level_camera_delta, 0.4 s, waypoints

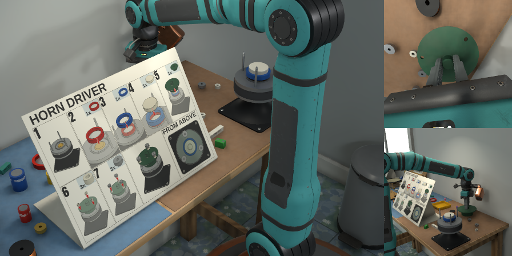R -129 759 1302, 0 100 0, -97 0 23, 23. Base. Camera 818, 0 58 82, 100 0 0

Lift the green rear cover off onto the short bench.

R500507500500500500489 B500500500
